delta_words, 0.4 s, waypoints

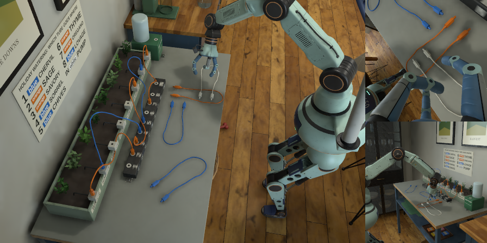R 114 1150 1249, -16 85 -50, -12 49 86, 61, tips 0 26 109, 39 22 146, -38 22 146. Base. Camera 2072, 0 77 64, 100 -1 0

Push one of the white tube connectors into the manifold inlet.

R right 45 down 50 near 28 tipnear 12 cw 10 tipright 11 open 1t500500500i500500500m500500500 B500500500
